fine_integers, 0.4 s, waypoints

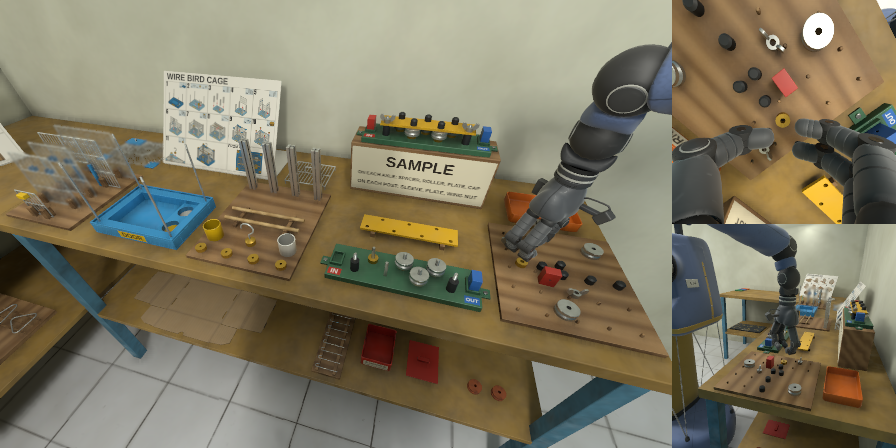R 719 -208 55, 0 1 -100, -78 63 1, 22, tips 0 -23 159, 15 22 160, -15 21 160. Camera 134 24 544, 70 27 -67, 36 -93 -1
71942,-20808,5515,-13528,28344,193,2221,0,-2326,15852,1517,2165,15999,-1517,2124,16010

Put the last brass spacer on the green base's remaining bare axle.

72041,-21128,687,-13299,28439,88,2238,0,-2316,15854,1517,2218,16066,-1517,2137,16003
